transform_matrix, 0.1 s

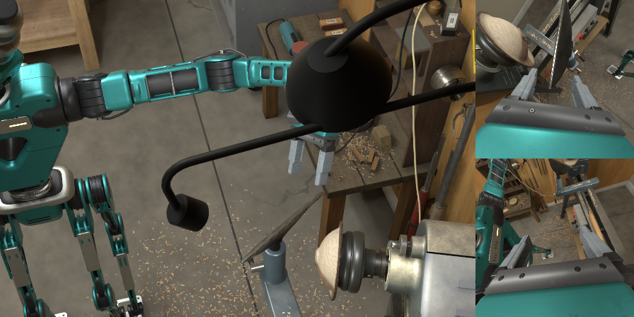R 343 -88 1315, 3 79 -61, 100 -6 -4, 94. L 380 633 1172, 50 -28 -82, -81 -48 -33, 67. Camera 1223 304 2279, -63 14 -76, 24 97 -3
right matrix: 0.071 0.997 0.027 0.343 0.611 -0.065 0.789 -0.088 0.789 -0.040 -0.614 1.315; gripper: 0.094
left matrix: 0.302 -0.812 0.499 0.380 -0.829 -0.483 -0.283 0.633 0.471 -0.328 -0.819 1.172; gripper: 0.067

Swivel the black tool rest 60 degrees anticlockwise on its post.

left matrix: 0.302 -0.812 0.500 0.390 -0.828 -0.483 -0.284 0.629 0.472 -0.328 -0.818 1.146; gripper: 0.056
